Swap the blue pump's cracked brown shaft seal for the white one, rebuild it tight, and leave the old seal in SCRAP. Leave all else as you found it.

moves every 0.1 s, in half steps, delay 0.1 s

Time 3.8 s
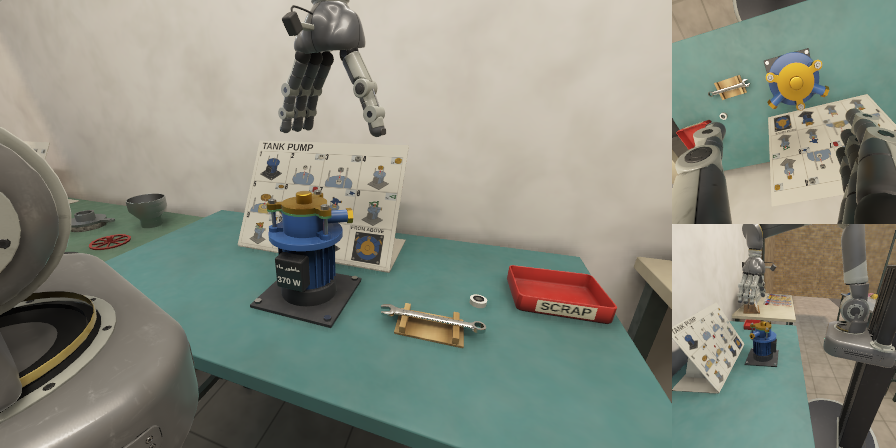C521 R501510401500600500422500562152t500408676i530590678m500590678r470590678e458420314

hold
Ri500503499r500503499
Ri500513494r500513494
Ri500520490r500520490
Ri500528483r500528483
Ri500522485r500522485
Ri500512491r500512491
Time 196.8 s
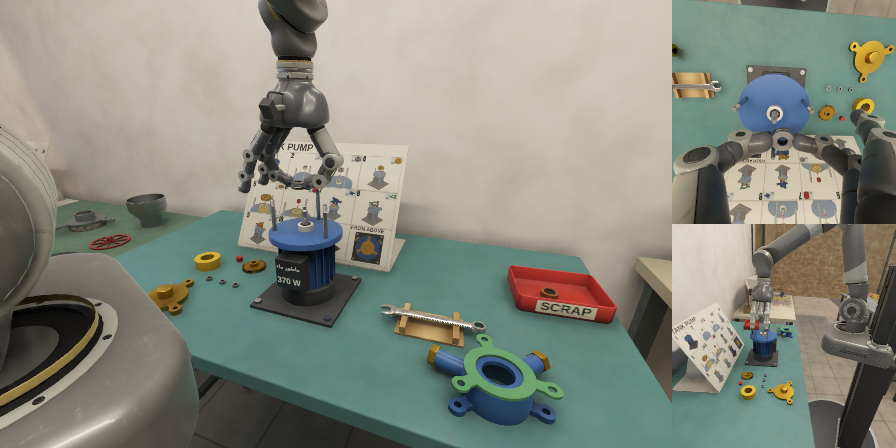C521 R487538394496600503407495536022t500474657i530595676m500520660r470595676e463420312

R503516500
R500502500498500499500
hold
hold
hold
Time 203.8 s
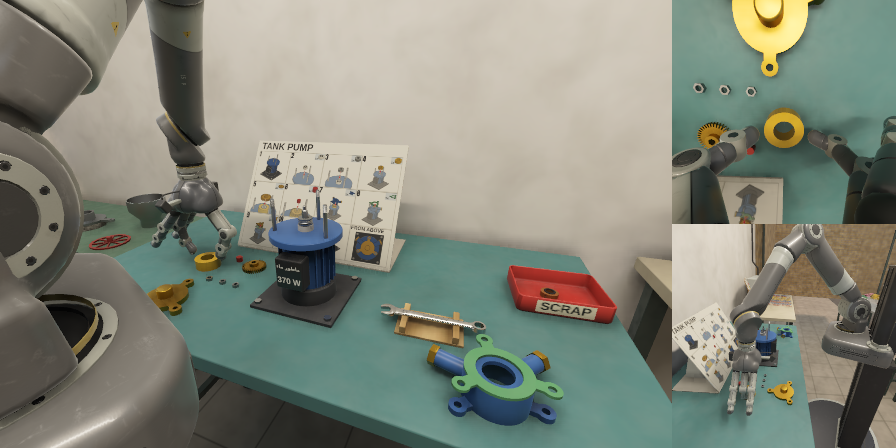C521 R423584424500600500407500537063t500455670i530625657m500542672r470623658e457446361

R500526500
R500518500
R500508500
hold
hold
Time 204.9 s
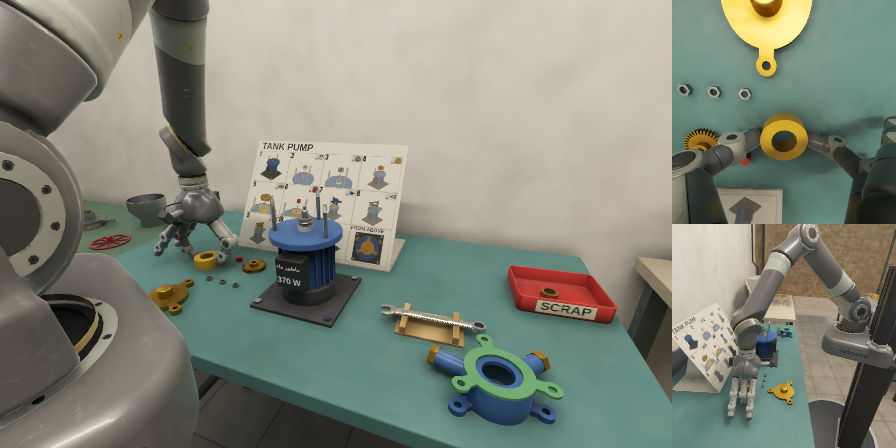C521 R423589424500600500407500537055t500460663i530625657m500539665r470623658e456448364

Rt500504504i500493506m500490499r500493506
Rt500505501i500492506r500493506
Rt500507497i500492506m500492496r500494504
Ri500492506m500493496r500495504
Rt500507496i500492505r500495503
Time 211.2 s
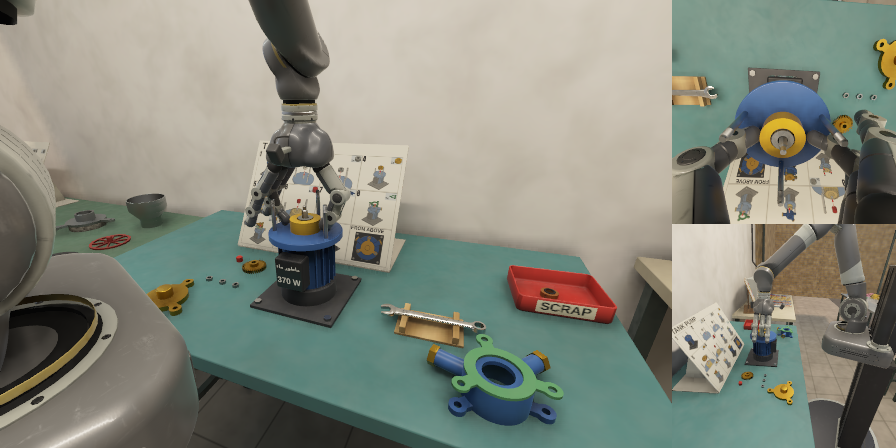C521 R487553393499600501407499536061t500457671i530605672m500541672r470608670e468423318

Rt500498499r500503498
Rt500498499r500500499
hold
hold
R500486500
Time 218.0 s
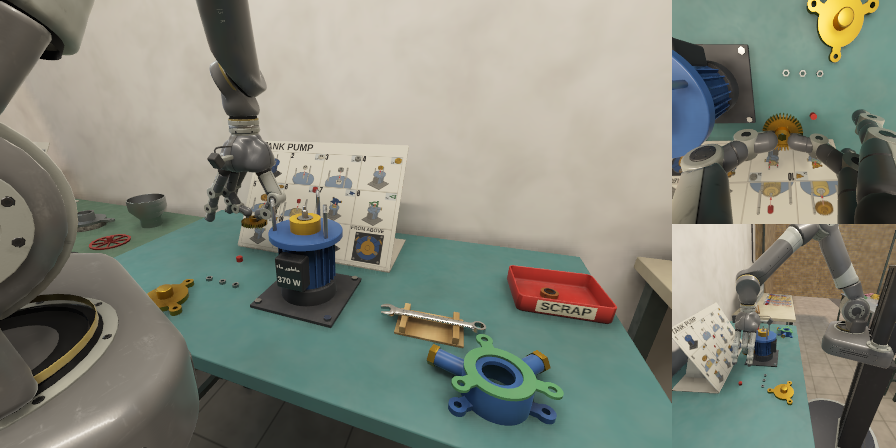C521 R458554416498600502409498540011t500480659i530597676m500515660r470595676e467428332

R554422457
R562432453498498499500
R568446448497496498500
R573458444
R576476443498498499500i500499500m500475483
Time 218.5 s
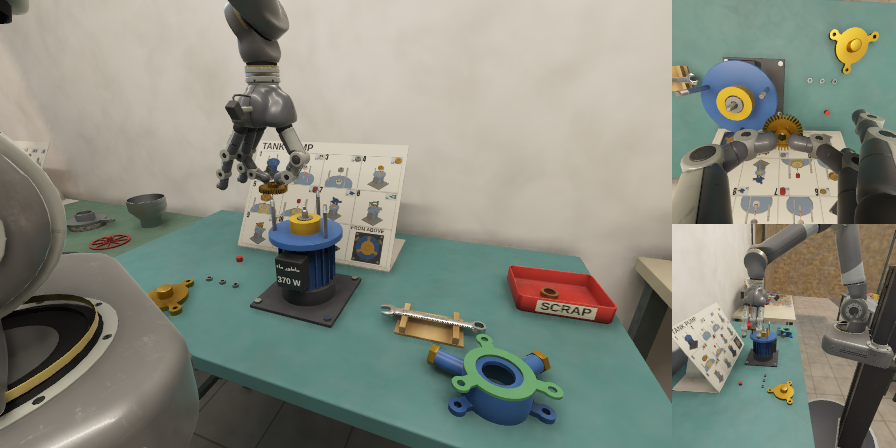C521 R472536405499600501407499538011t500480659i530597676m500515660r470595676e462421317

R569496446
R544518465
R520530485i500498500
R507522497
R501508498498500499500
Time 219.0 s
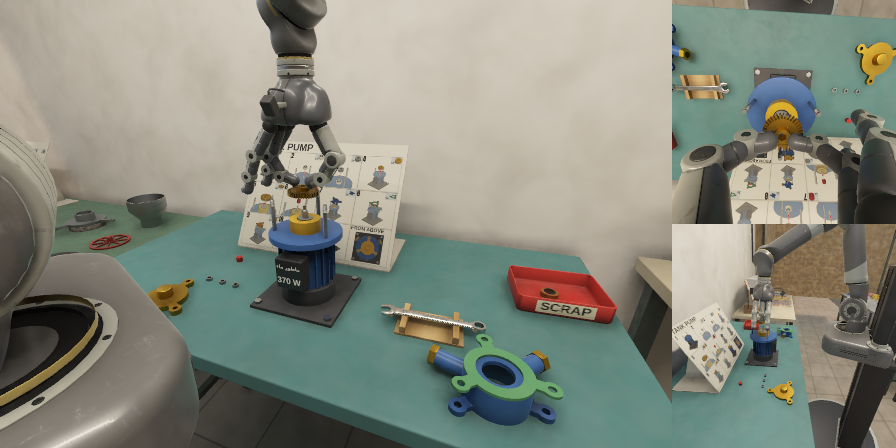C521 R487537394499600501407499537011t500480659i530595676m500515660r470595676e461420311

hold
hold
R499498502
hold
hold
hold
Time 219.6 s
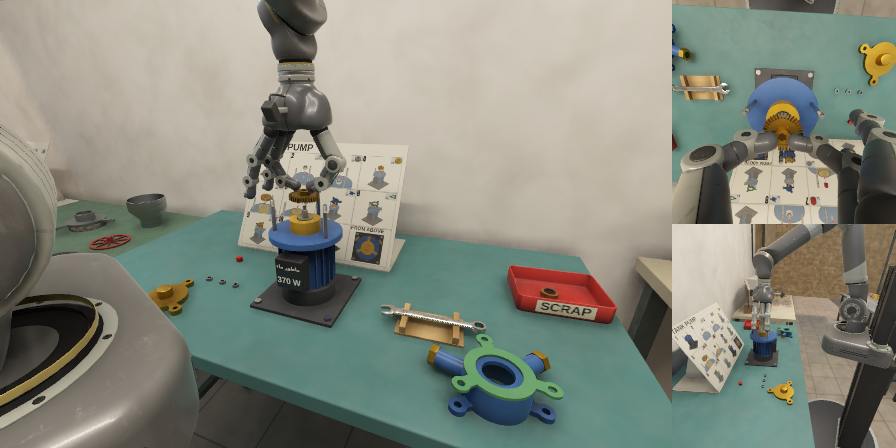C521 R487538394500600500407500537011t500480659i530594676m500515660r470595676e462420312

R500504500
R498508499500498497500
R498518499
R498526499
R502524501
R502516501
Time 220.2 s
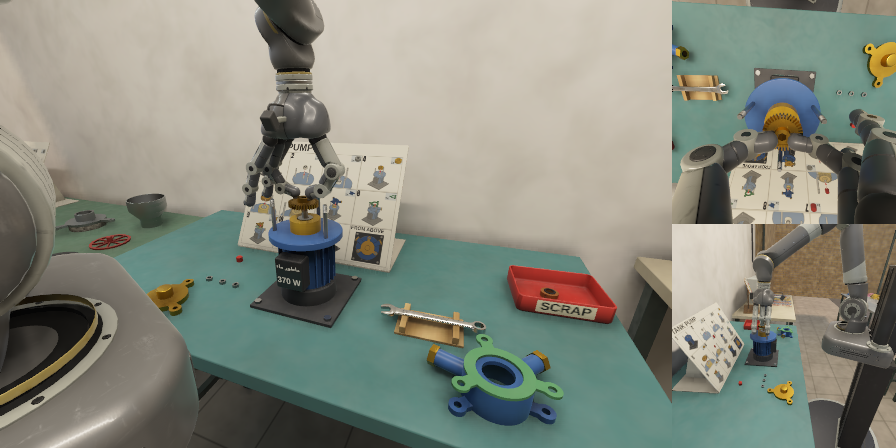C521 R487542394501600500407501536011t500480659i530594676m500515660r470595676e463420314

R500508497
R500504500
hold
hold
R500506500
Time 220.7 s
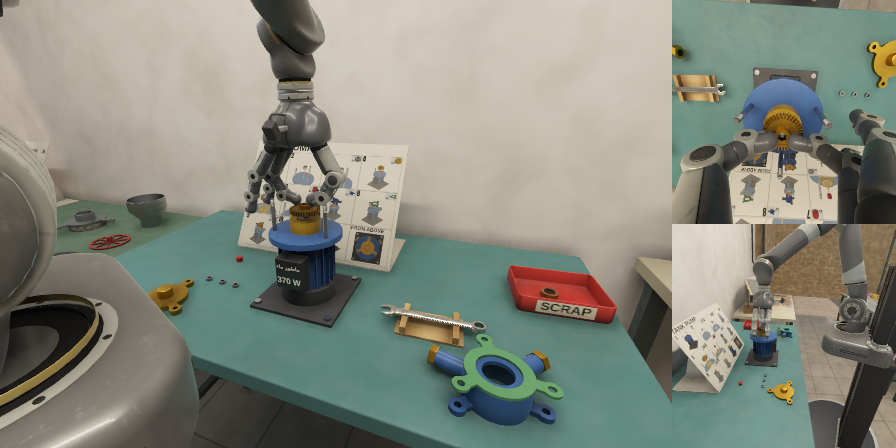C521 R487545394501600500407501536011t500480659i530594676m500515660r470595676e464421315

R500512500
R500512500
R500508500
hold
R500502500
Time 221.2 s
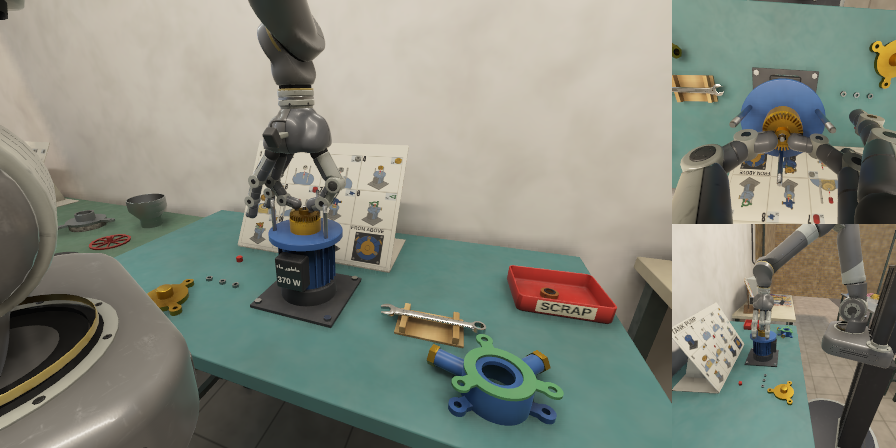C521 R487547394501600500407501536011t500480659i530594676m500515660r470595676e465421316

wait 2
Rt500510494m500485492
Rt500501499m500498499
Rt500499500m500501500
R500502500t500497500m500503500
R500502500t500496500m500504500
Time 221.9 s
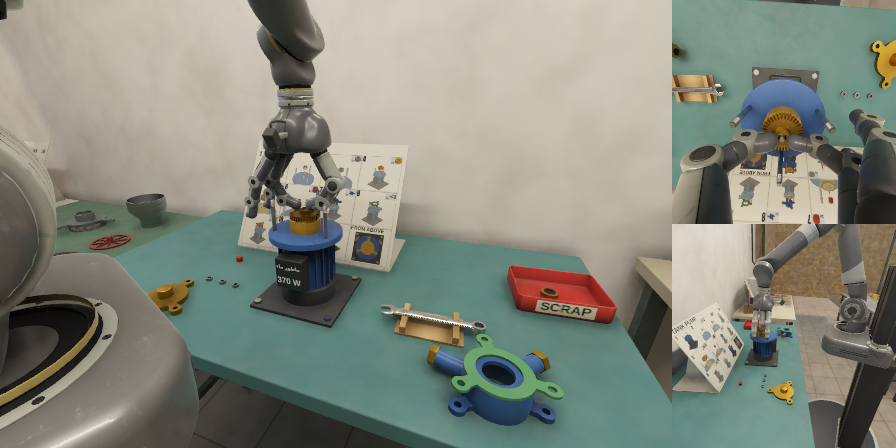C521 R487547394501600500407501536012t500480659i530594676m500515661r470595676e465421316

Rt500493500i500507497m500508500r500507497
Rt500495500i500516492r500517491
Rt500497499i500522488r500520488
Rt500500499i500519488r500519487
Ri500514489r500512491
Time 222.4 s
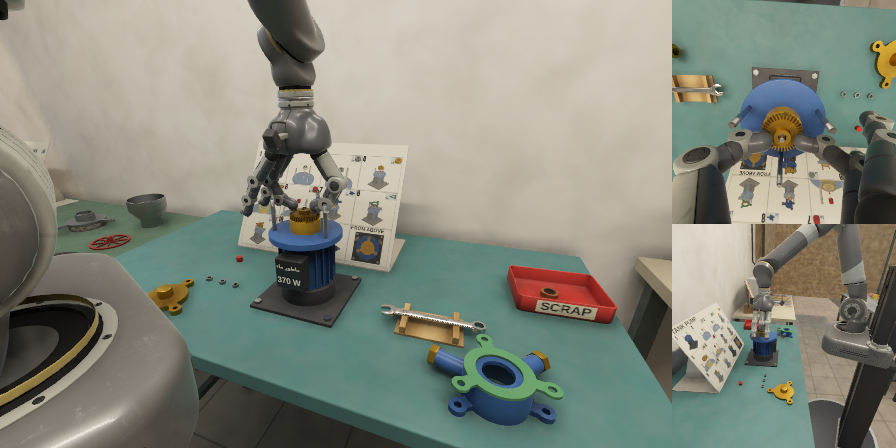C521 R487548394501600500407501536026t500474658i530609669m500523660r470609669e465421316

Ri500509493r500509493
Ri500506495r500505495
hold
Ri500501499r500502498
Rr500505496
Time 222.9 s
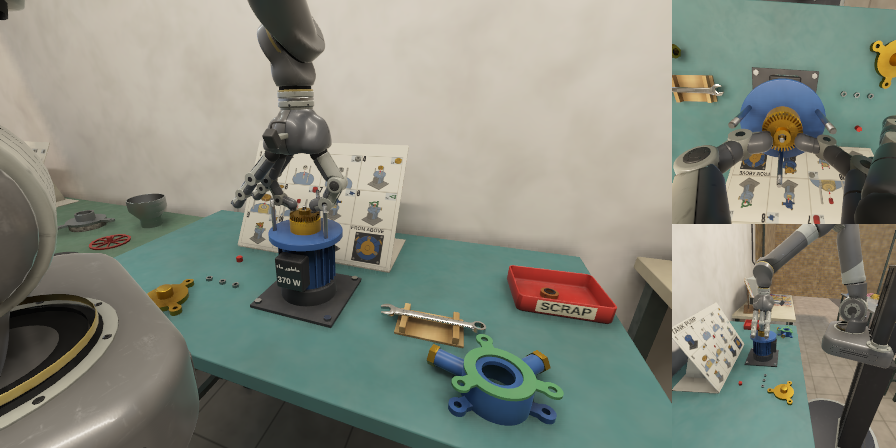C521 R487548394501600500407501536026t500474658i530624658m500523661r470620661e465421316

R496486502r500505496
R491458506
R473452520502500501500
R442480545
R420510566499500502500
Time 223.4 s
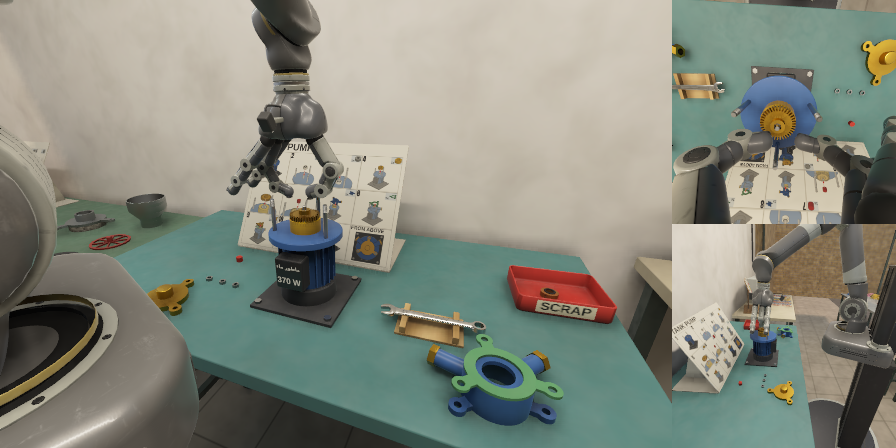C521 R484541396501600501407500536026t500474658i530624657m500523661r470624658e462420314

R415528570499500502500
R416536564500500503500
R419544560502500504500
R422554560504500505500
R428564557
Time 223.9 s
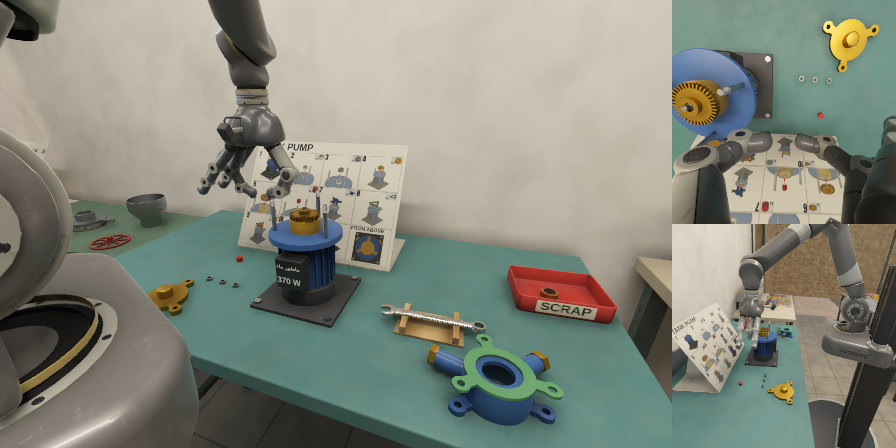C521 R461548414499600500407499536026t500474658i530624657m500523661r470623658e466427330

R434572552503500502500
R441580546502500504500
R451588539
R466596528503500502500
R479590517
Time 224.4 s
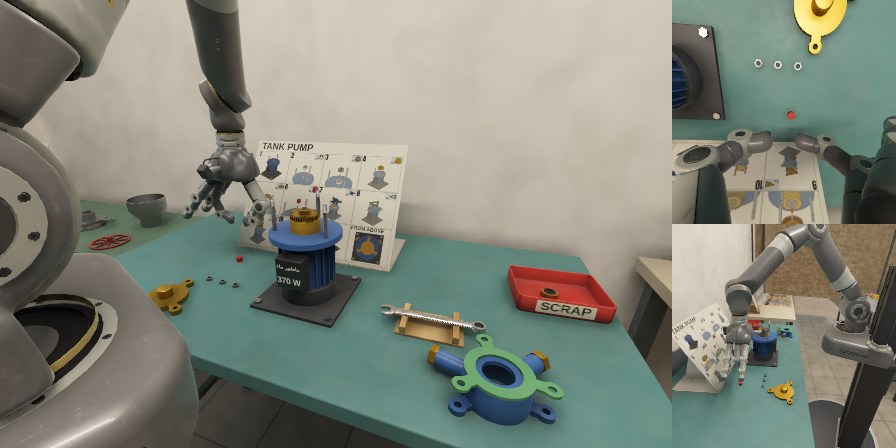C521 R442572428496600500407496537026t500474658i530624657m500523661r470623658e466443356

R490570508503500502500
R500544500
R504518498
R501504498
hold
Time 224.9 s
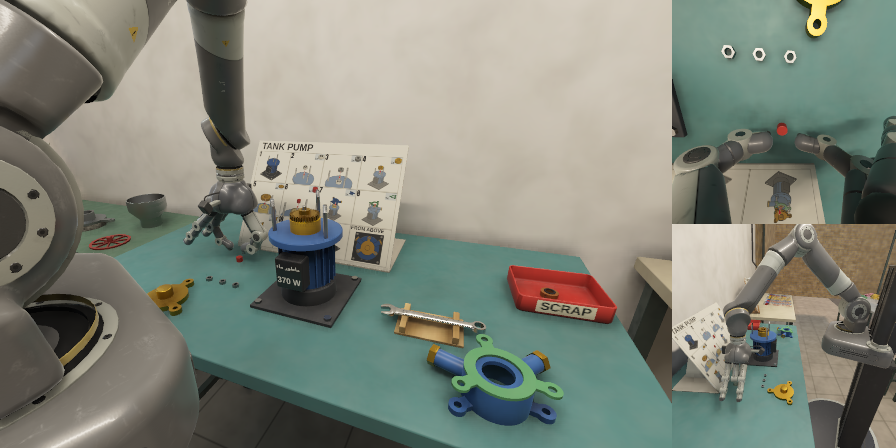C521 R440585430495600501407495537026t500474658i530624657m500523661r470623658e467448361

hold
hold
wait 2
R502508501t500501500m500499499
R503518502
R502524501m500499500
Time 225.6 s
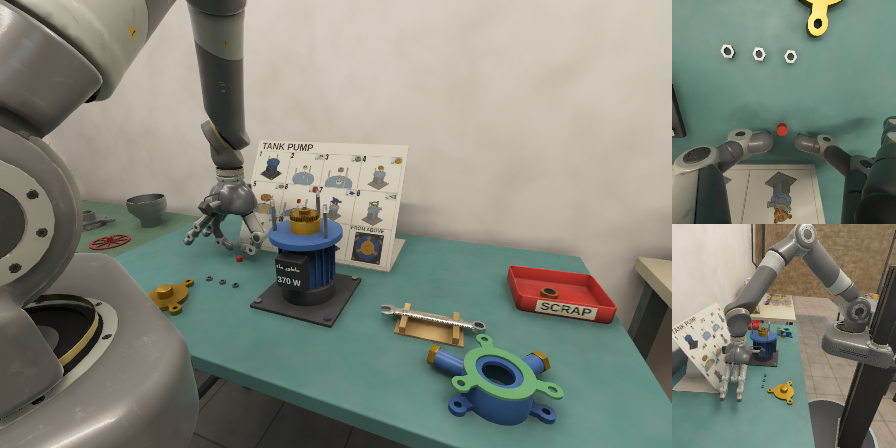C521 R441587430495600502407495537025t500474658i530624657m500523660r470623658e467449362

R500522500
R501518498
R501514498
R500508500
hold
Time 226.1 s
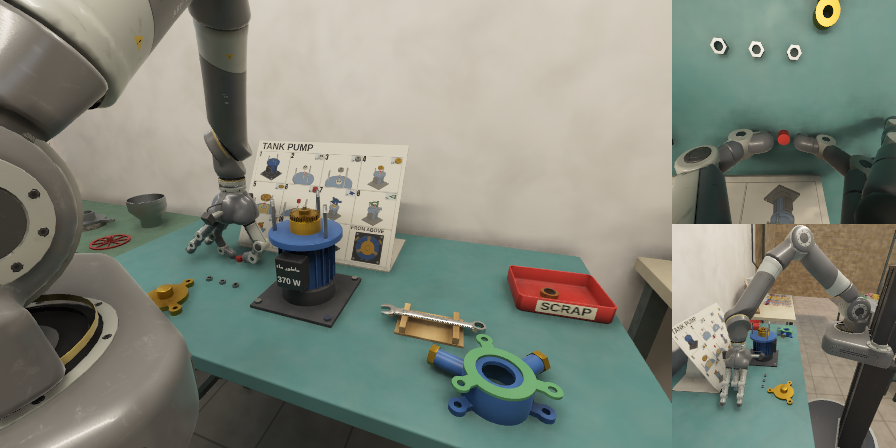C521 R441592430495600501407495537024t500475658i530624657m500522660r470623658e467452364

hold
hold
Rt500504500m500495500
hold
Rt500504500m500495500
Rt500504500m500495500
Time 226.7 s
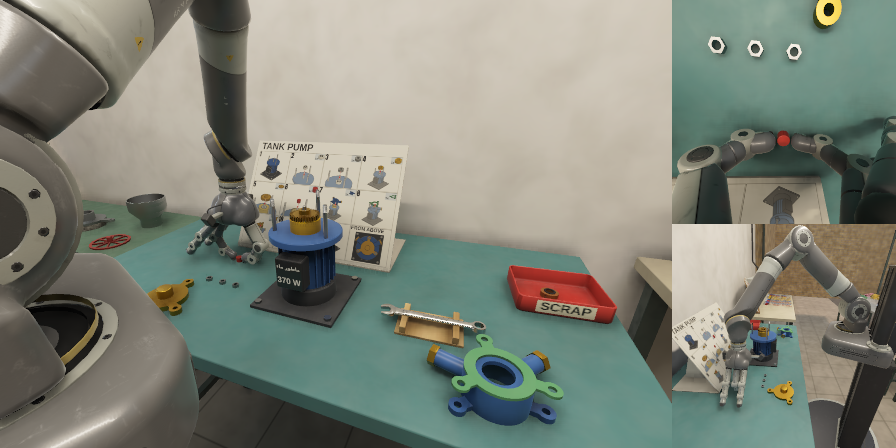C521 R441592430495600502407495537017t500478658i530624657m500518660r470623658e467452364

Rm500495500
Rt500503500m500495500
Rt500501498i500499501m500495497r500501499
Rt500507495i500494505m500486491r500498502
Rt500513492i500493506m500478485r500494505
Rt500515492i500492506m500477485r500491507
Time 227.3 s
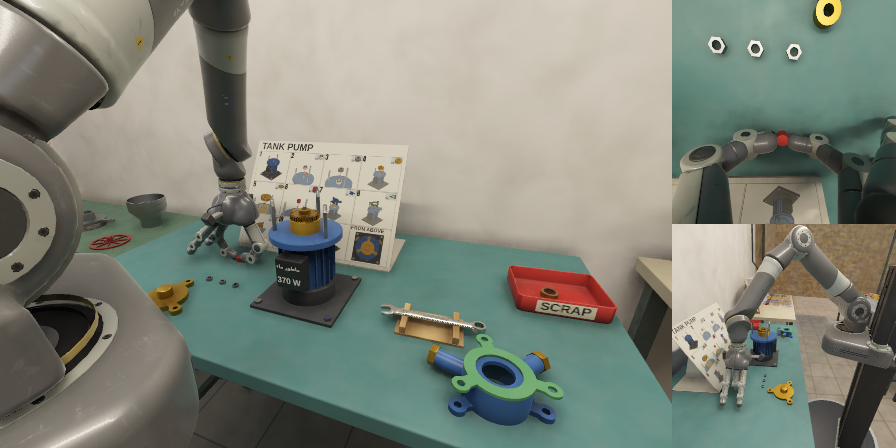C521 R441592430495600502407495537009t500480657i530621660m500513659r470622660e467452364

Rt500516492i500492506m500477486r500491507
Ri500492506r500494504
Ri500492505m500476485r500497502
Ri500492505
Ri500492505
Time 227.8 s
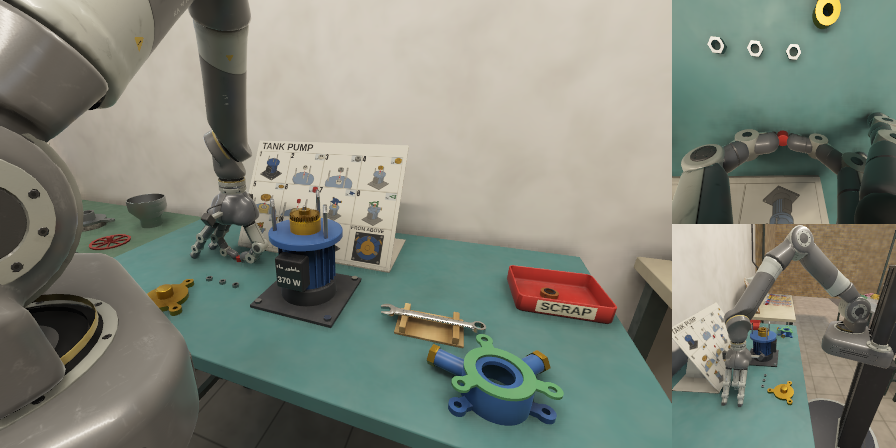C521 R440592430495600502407495537009t500482657i530611668m500514660r470609670e467452364

R501494498i500492505r500499500
R501482498i500492505
R505462496i500493504
R511440491
R525424481
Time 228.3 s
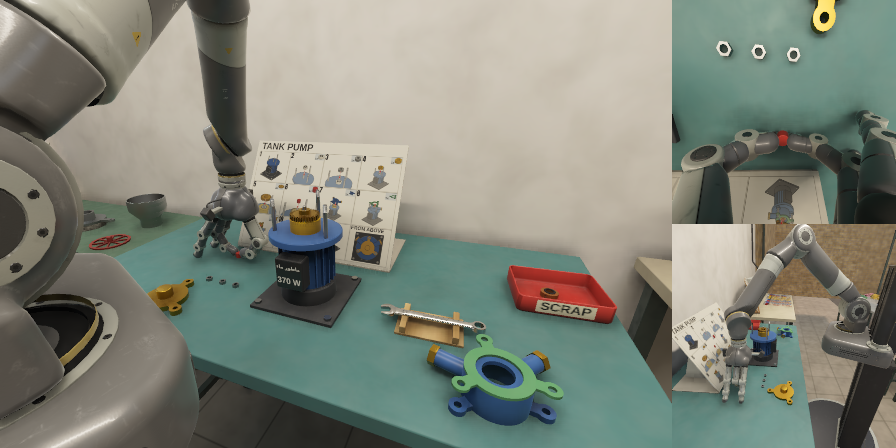C521 R441586429495600502407495537009t500482657i530599675m500514660r470602674e467447359

R538418470
R548416463i500498501
R556420459
R561424455498500499500
R564430450
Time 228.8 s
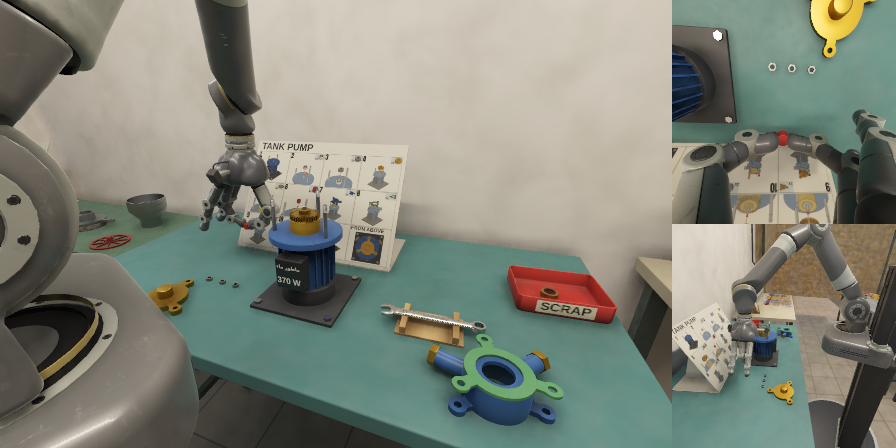C521 R452565421495600502407495536009t500482657i530598676m500514660r470602674e470435344

R566434448
R568436448
R569438446
R571444444
R573452444
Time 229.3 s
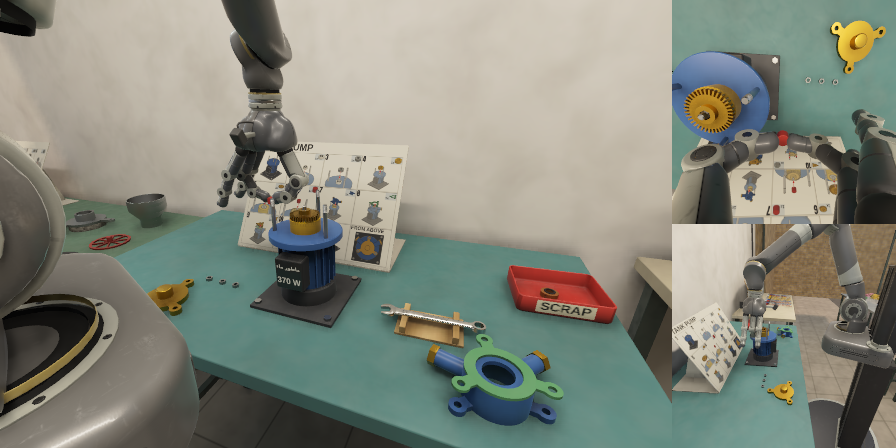C521 R471546407496600503407495536009t500482657i530597676m500514660r470602674e468424322

R573462444
R558482455
R534512475498500499500
R514526490
hold
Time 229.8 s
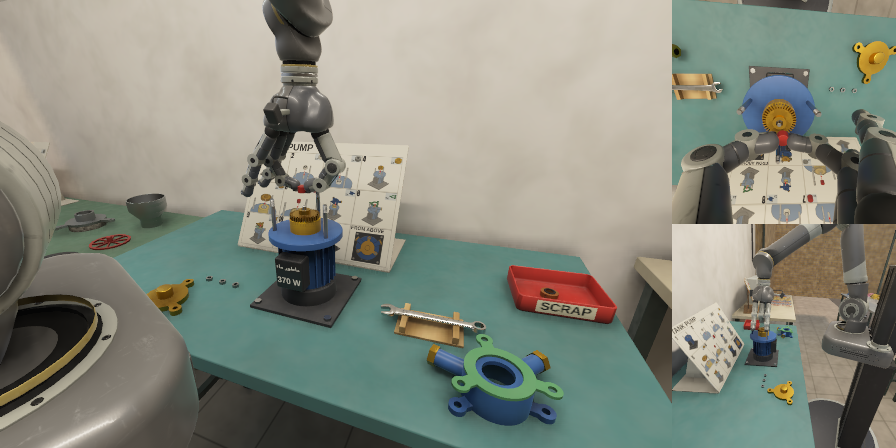C521 R487541394496600502407495536009t500482657i530597676m500514660r470602674e465421312

R500502500498500499500
R500498500
hold
hold
hold
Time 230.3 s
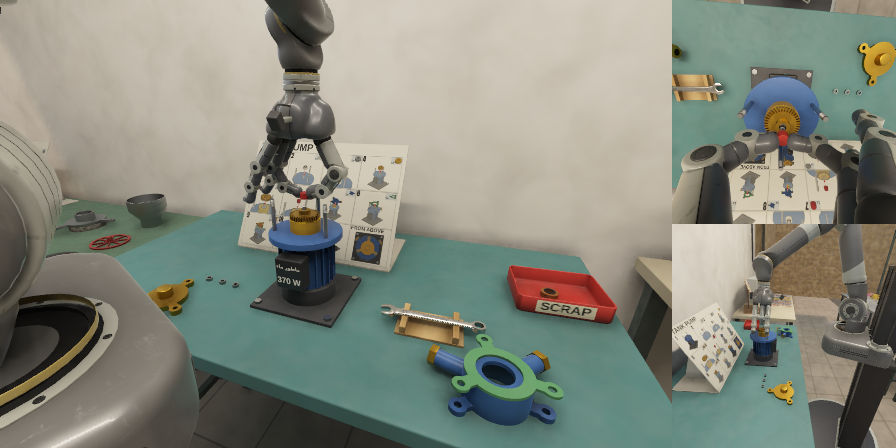C521 R487541394496600501407496536009t500482657i530597676m500514660r470602674e465421313

hold
R500504500
R498508499
R498512499
R500514500
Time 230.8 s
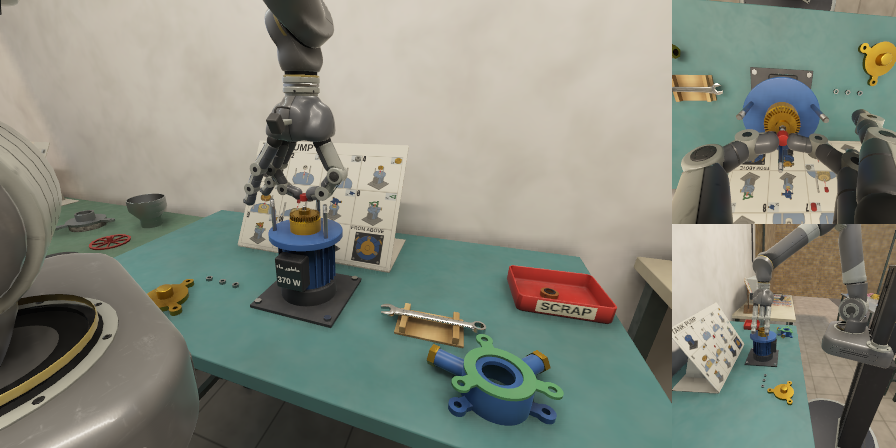C521 R487543394496600501407496536009t500482657i530597676m500514660r470602674e465421313

R501516498
R501516498
R500516500
R500516500
R500516500
